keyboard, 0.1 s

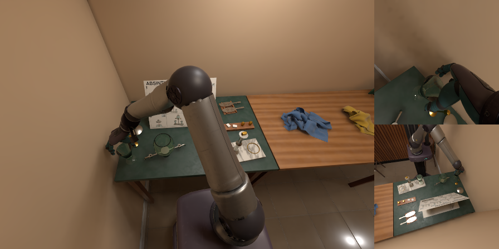R -312 663 357, 0 100 0, -94 0 -34, 86, tips 15 -4 124, 24 98 126, 6 97 126, -10 40 66, -21 39 59. Base. Camera 796, 0 79 61, 100 0 0

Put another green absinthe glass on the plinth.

> f4
